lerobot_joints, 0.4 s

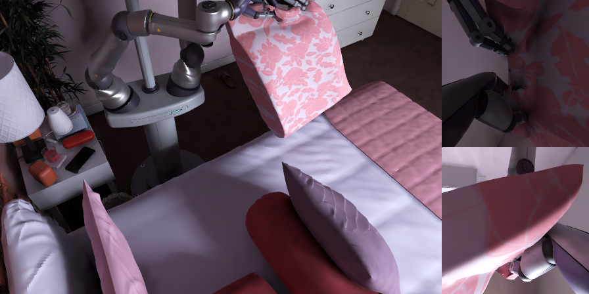R joints -54 48 65 -101 -46 32, 324 420 710, 29 86 -41, -76 47 44, 7, tips 13 38 136, 23 60 137, 6 63 138, -13 60 134. L joints 25 -32 121 -15 -7 -53, 313 558 698, 54 75 -38, -80 31 -52, 9, tips 27 -38 137, 24 -65 139, 6 -61 137, -13 -63 132. Camera 1262 -139 1264, -60 24 -77, 37 93 -1
{"right_j1.pos": -54.2, "right_j2.pos": 47.7, "right_j3.pos": 64.9, "right_j4.pos": -100.9, "right_j5.pos": -46.0, "right_j6.pos": 32.2, "right_grip.pos": 6, "right_thumb_x.pos": 12.9, "right_thumb_y.pos": 38.2, "right_thumb_z.pos": 136.5, "right_index_x.pos": 23.2, "right_index_y.pos": 59.8, "right_index_z.pos": 137.0, "right_middle_x.pos": 5.5, "right_middle_y.pos": 62.7, "right_middle_z.pos": 138.2, "right_ring_x.pos": -12.6, "right_ring_y.pos": 60.5, "right_ring_z.pos": 134.3, "left_j1.pos": 24.5, "left_j2.pos": -32.4, "left_j3.pos": 121.3, "left_j4.pos": -15.3, "left_j5.pos": -7.4, "left_j6.pos": -52.8, "left_grip.pos": 8, "left_thumb_x.pos": 26.8, "left_thumb_y.pos": -38.1, "left_thumb_z.pos": 136.7, "left_index_x.pos": 23.7, "left_index_y.pos": -65.5, "left_index_z.pos": 138.5, "left_middle_x.pos": 5.5, "left_middle_y.pos": -61.0, "left_middle_z.pos": 137.1, "left_ring_x.pos": -12.9, "left_ring_y.pos": -62.8, "left_ring_z.pos": 132.1}

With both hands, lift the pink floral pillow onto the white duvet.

{"right_j1.pos": -60.7, "right_j2.pos": 54.9, "right_j3.pos": 62.7, "right_j4.pos": -84.2, "right_j5.pos": -35.7, "right_j6.pos": 20.2, "right_grip.pos": 0, "right_thumb_x.pos": 19.5, "right_thumb_y.pos": 68.7, "right_thumb_z.pos": 123.4, "right_index_x.pos": 22.3, "right_index_y.pos": 45.0, "right_index_z.pos": 130.2, "right_middle_x.pos": 5.5, "right_middle_y.pos": 52.4, "right_middle_z.pos": 133.2, "right_ring_x.pos": -11.9, "right_ring_y.pos": 55.6, "right_ring_z.pos": 132.2, "left_j1.pos": 40.3, "left_j2.pos": -25.6, "left_j3.pos": 120.0, "left_j4.pos": -33.3, "left_j5.pos": -13.3, "left_j6.pos": -36.1, "left_grip.pos": 0, "left_thumb_x.pos": 20.8, "left_thumb_y.pos": -68.3, "left_thumb_z.pos": 123.7, "left_index_x.pos": 21.7, "left_index_y.pos": -45.6, "left_index_z.pos": 130.5, "left_middle_x.pos": 5.5, "left_middle_y.pos": -53.9, "left_middle_z.pos": 133.3, "left_ring_x.pos": -13.0, "left_ring_y.pos": -62.7, "left_ring_z.pos": 132.2}
